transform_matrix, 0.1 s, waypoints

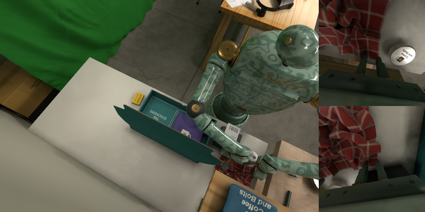R 448 27 799, -9 -1 -100, 1 -100 1, 24. L 445 199 800, -1 17 -99, -100 -2 0, 25. Base. Camera 771 -256 1864, -35 -17 -92, -48 88 2
right matrix: 0.996 0.007 -0.089 0.448 0.006 -1.000 -0.006 0.027 -0.089 0.006 -0.996 0.799; gripper: 0.024
left matrix: 0.020 -1.000 -0.008 0.445 -0.985 -0.021 0.171 0.199 -0.171 0.004 -0.985 0.800; gripper: 0.025
base: 0.000 0.000 0.000

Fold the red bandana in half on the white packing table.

right matrix: 0.996 0.007 -0.089 0.448 0.006 -1.000 -0.006 0.026 -0.089 0.006 -0.996 0.797
left matrix: 0.028 -1.000 -0.003 0.445 -0.985 -0.028 0.172 0.199 -0.172 -0.002 -0.985 0.798
